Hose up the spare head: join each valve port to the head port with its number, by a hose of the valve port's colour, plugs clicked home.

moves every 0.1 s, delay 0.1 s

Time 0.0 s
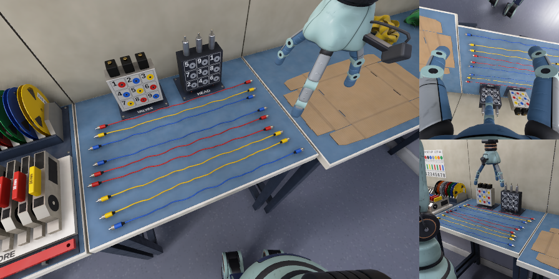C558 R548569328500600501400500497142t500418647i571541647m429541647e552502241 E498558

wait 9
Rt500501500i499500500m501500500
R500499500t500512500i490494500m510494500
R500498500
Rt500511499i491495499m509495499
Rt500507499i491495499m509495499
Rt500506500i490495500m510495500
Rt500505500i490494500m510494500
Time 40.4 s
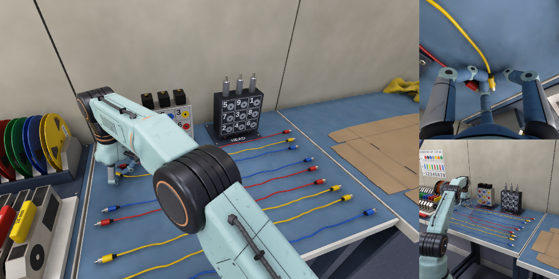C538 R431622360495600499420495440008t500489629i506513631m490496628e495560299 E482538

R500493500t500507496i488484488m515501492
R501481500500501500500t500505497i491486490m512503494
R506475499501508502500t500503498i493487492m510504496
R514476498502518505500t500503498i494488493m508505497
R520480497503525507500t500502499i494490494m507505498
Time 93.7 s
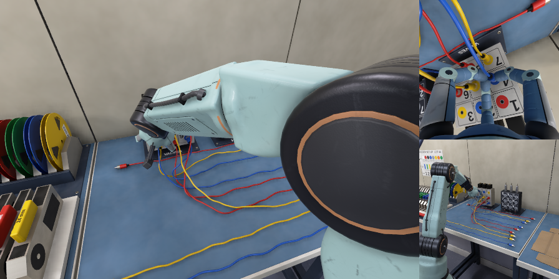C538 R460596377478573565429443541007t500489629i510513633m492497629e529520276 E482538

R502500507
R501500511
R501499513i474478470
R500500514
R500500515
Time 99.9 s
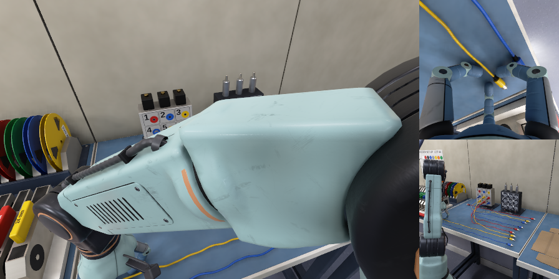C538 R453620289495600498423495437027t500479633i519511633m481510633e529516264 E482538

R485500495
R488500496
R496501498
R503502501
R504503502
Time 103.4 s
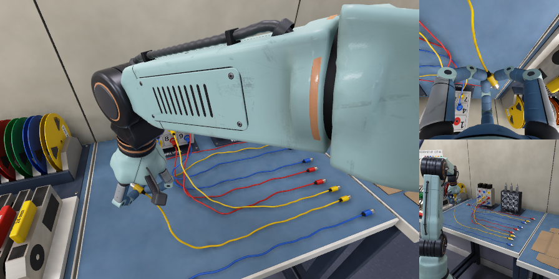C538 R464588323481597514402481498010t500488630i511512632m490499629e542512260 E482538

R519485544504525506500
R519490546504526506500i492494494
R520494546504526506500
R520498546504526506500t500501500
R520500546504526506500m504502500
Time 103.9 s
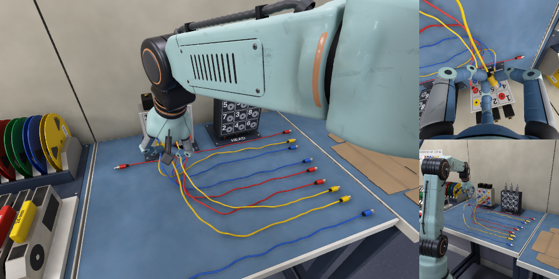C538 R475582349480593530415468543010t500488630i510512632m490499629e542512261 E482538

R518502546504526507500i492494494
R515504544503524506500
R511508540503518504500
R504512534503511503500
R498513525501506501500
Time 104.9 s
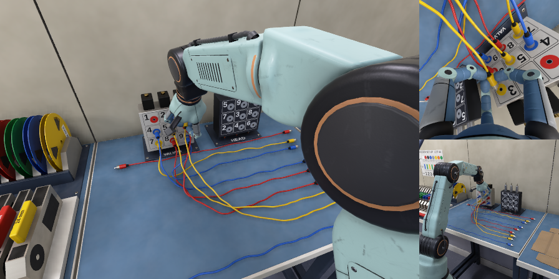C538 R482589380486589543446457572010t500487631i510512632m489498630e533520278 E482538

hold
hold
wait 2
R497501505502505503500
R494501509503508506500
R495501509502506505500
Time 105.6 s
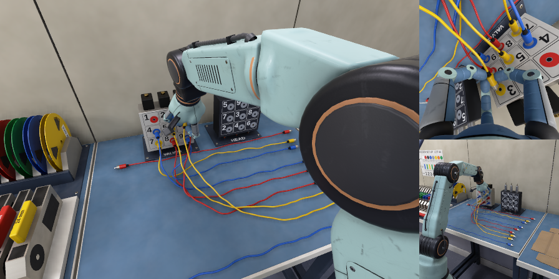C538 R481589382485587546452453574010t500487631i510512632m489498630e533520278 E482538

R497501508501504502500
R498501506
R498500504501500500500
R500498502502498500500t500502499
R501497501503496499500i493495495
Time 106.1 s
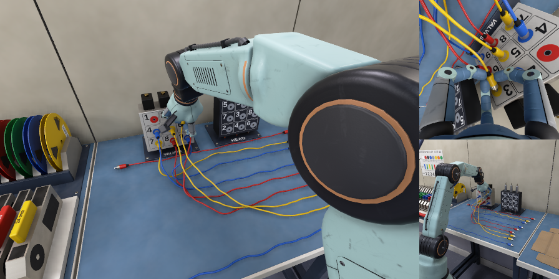C538 R480589385485586548455451575010t500487631i509512632m489497629e532521280 E482538

R502497500504495498500m503503500
R503496500505494497500
R503495500506494497500
R503495500507494497500m503502499
R503495501507493497500
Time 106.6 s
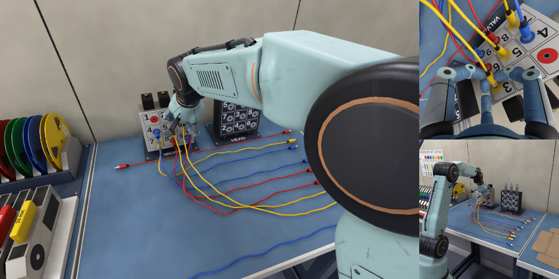C538 R481588384484583554446447565011t500486632i510511632m489498630e534519277 E482538

R503495501507492496500
R504495502508492496500
R504496501508492496500
R503495501508491496500t500504497i493496496
R503496502507492496500
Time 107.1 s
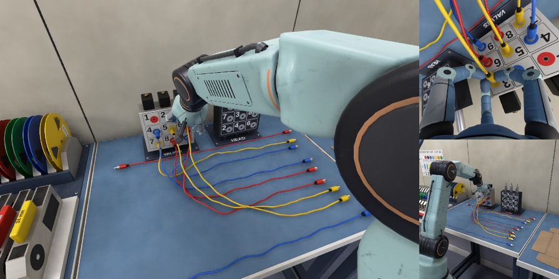C538 R483586384481576562433443549011t500486632i510512632m489498630e536517273 E482538

R502497502505495498500
hold
hold
R502500503
R502501503t500509494i486492489m509498494
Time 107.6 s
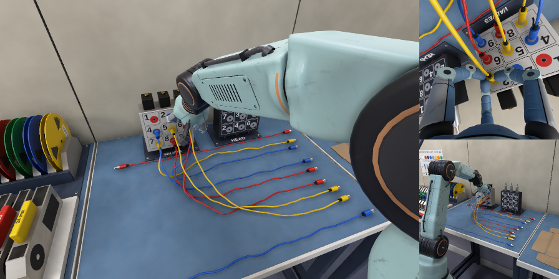C538 R483585385479573565429442541011t500486631i510512632m489498630e538516271 E482538

R503501504t501515489i478486479m518493485
R504501504t501519485i473483471m521491479
Rt501517487m523495479
Ri474481471m522494479
Rt501515489
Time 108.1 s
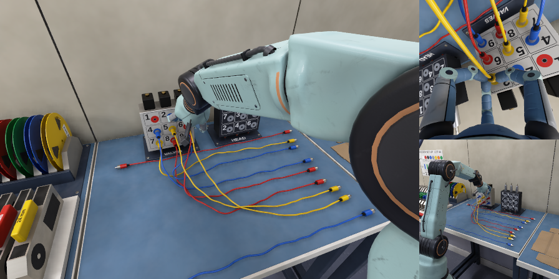C538 R484585385478573565429442540008t500490628i509515631m492498628e538516271 E482538

Rt501514489
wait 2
R504501504502501501500
R504502505504501501500
R503501507503501501500
R502500510
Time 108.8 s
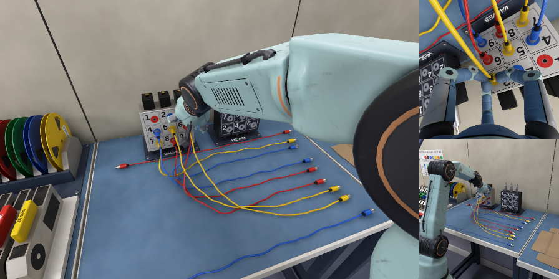C538 R483585385478570568429441538007t500490628i509515631m492498628e538516271 E482538

R502501513i476477473
R501501514
R502501513
R502502512
hold
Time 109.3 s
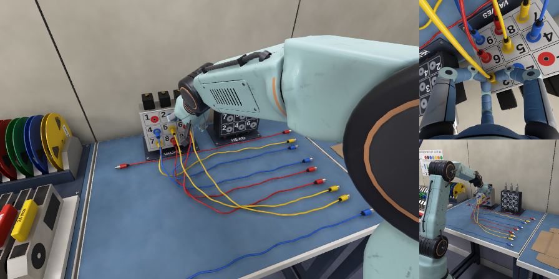C538 R483585388477569568429440537007t500490628i512511631m492497628e537516273 E482538

hold
R503503506
R505503502
R506502500
R506502500
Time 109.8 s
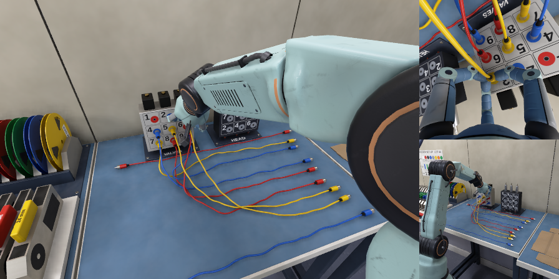C538 R483585386477569569429440537007t500490628i511512632m492498628e538516271 E482538

R505501500i474479472
R505501501
hold
hold
Rt500511492i479484480m517494485
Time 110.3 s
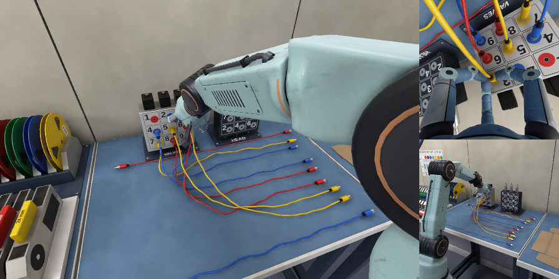C538 R483585386477569568429440537007t500490628i511512632m492498628e538516270 E482538

R504501501t500504498i491493495m507498496
Rt500499500i500500501m499500500
Rt500498500i501500500m498501500
hold
hold
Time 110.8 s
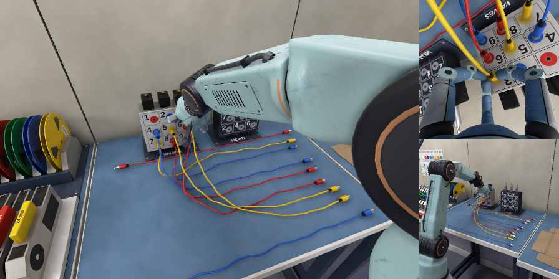C538 R484585386478569568430440538012t500488630i514513633m491499629e538516270 E482538

hold
Rt500501499i497499500
R500500500
Rt500501498i497499499
Ri496499499
R499501500
hold
Ri496498499
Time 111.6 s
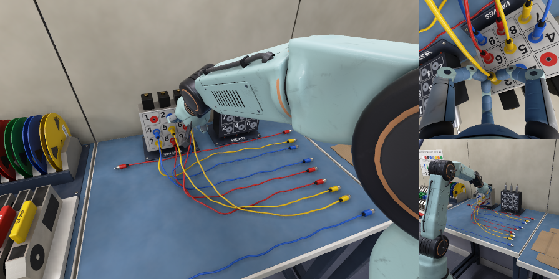C538 R483585386478570568430440538012t500488629i513514633m490499629e538516270 E482538

R500500500
Ri497498498
R499500500t500502499i497498498
hold
Ri497498498
R500500499499501501500m501500500
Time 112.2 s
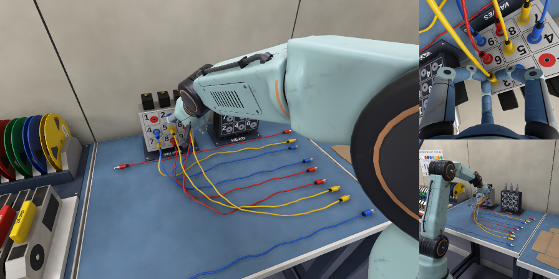C538 R483585386478570568430440538011t500488629i513513633m490499629e538516270 E482538

R500500498498503503500
R501499496496507506500
R502499493495511509500
R502500492494513510500
R502500493494512510500i497496498
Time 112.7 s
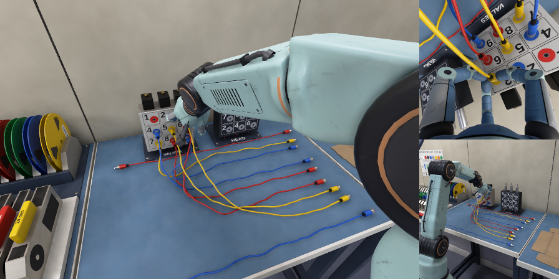C538 R484585384479572566442436550011t500488628i512514632m490499629e538515269 E482538

R502500494494512510500m501500499
R502500494495511508500
R501500497497506505500
R500500499i498497498
Rm502500499
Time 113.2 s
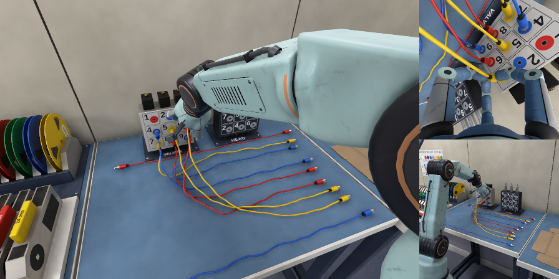C538 R484585381479574564461434564011t500488628i512513632m490499629e539515268 E482538

hold
Rt500500502i497491497m504505501
Rt500505499i490488491m511501496
Rt500511494i483485484m517496488
Rt500512492i480486482m519494485
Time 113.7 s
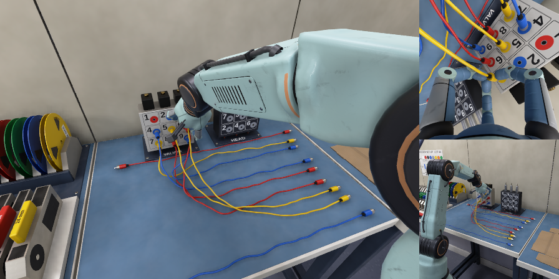C538 R484585381479574564461434564009t500489630i513511632m491499630e539515268 E482538

Rt500513492i479486482m519494484
Ri481485483m518495486
R500500501
R499500504
R497500508
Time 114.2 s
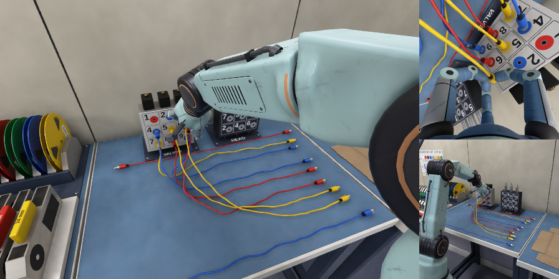C538 R484585381479574564461434564007t500490629i509513632m492498629e539515268 E482538

R497500510
R497500510
R497500509
R497500509t500514490i483481482m521495483
R498500507t500515489i483478479m524495479
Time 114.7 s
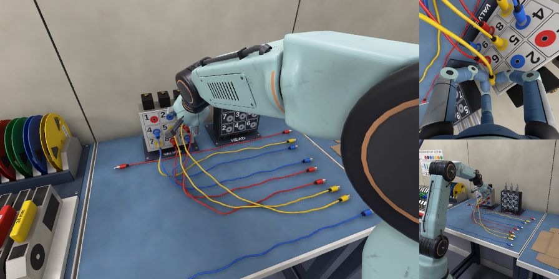C538 R483585386480574564461434564007t500490629i507514631m491496629e537517272 E482538

R499500504t500517487i482477477m526495476
R501501497m525495476
R503501490t500519486i481477476m526494475
R504500488
R503500491
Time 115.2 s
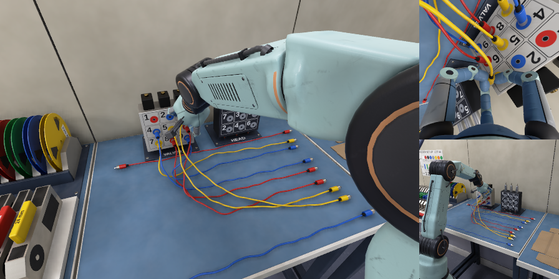C538 R483585384480574564461434564007t500490629i505514631m491496629e538516270 E482538

Ri482476476m527494475
hold
Rm527494474
Ri482475476
Rt500514490i483481481m520493481
R500499500t500505497i494493495m509498495
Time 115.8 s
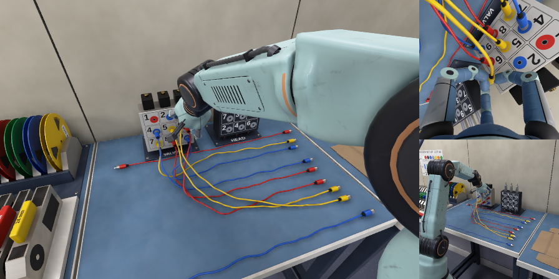C538 R484585382479574564461434564007t500490630i505514631m491496629e539515269 E482538

Rt500499500i501500500m499500500
Rt500497500i503501500m498502500
Rt500496499i505501500m496503500
Rt500493501i511500500m491509501
Rt500493502i512499501m489510502
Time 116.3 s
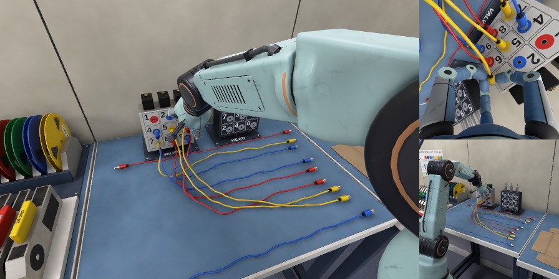C538 R484585382479574564461434564013t500487630i508516632m488497630e539515269 E482538

Rt500494502i509496501m494511502
Ri504496501
Rm501505501
hold
R500500499i500499500
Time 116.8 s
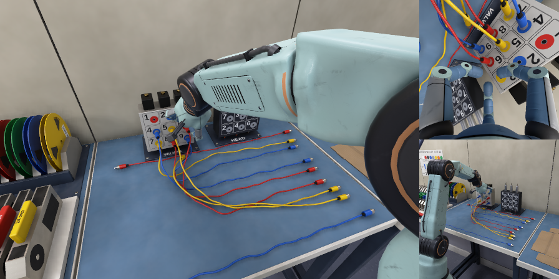C538 R484585382479574564461434564027t500479632i519512633m481510632e539515269 E482538

hold
R500499499
R501497497499500500500
R503492489497500499500
R505487481495499498500
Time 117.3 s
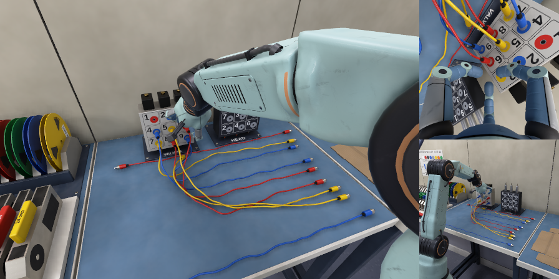C538 R484585381479575563461434564027t500479632i519511633m481510633e539515268 E482538

R503487471494494496500
R499490463494488494500
R493496456495481492500
R489501452495476491500
R487504451496474490500
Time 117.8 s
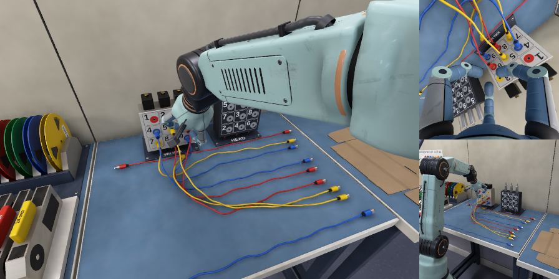C538 R484580363477582553444445562027t500479632i519511633m481510633e545511258 E482538

R486505451496474490500
R486506451495474491500
R487508452495473491500
R486511451496473490500
R486513451496473490500
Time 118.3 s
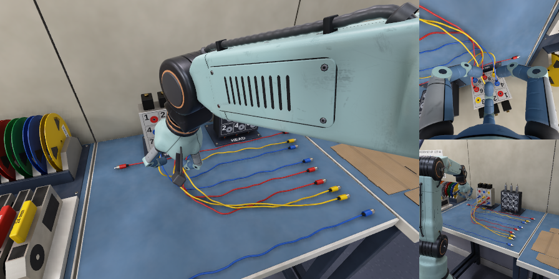C538 R477583336472590534412461529027t500479632i519511633m481510633e551510250 E482538

R486515452496474491500
R487518453496474491500
R487520453496474491500
R486522453496475491500
R486524453496475491500
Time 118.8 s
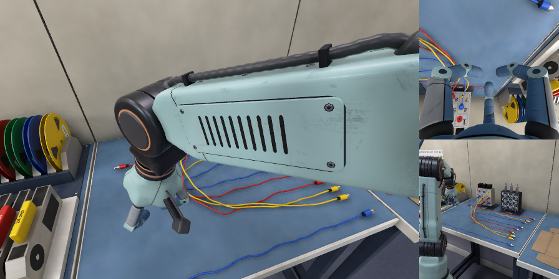C538 R469591309476596516404479484027t500479632i519511633m481510633e553510251 E482538

R487524455496475491500
R487525455496476491500
R487525457496477491500
R489527464496481493500
R492528473497486495500
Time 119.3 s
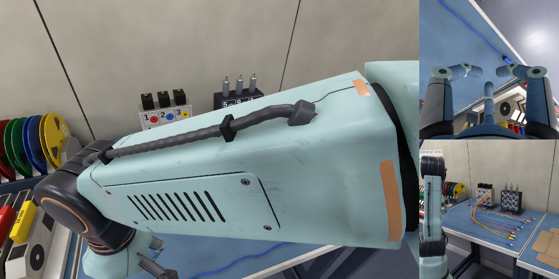C538 R462605284490600502418493443027t500479632i519511633m481510633e545511257 E482538

R496524486498492497500
R498519496
R500511500
R500503500500500501500
hold
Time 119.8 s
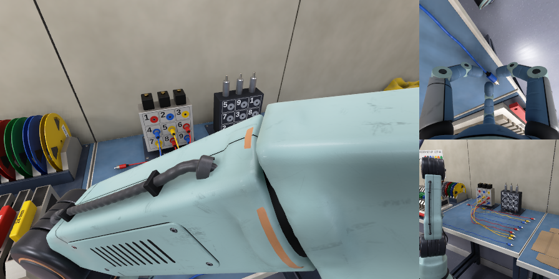C538 R460616276495600498426495433027t500479632i519511633m481510633e538512259 E482538

hold
hold
R500489500
R501477502
R505474509500499500500
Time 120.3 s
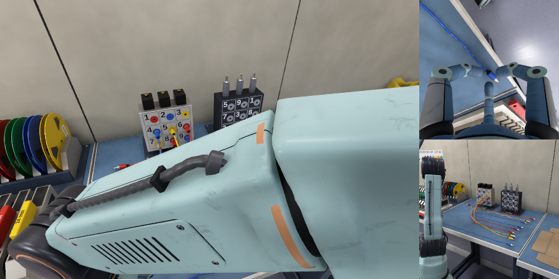C538 R460613276495600498426495433027t500479632i519511633m481510633e539512259 E482538

R509478518
R514487529500498499500
R517495537501497499500
R519499540501497499500
R520500541501497499500
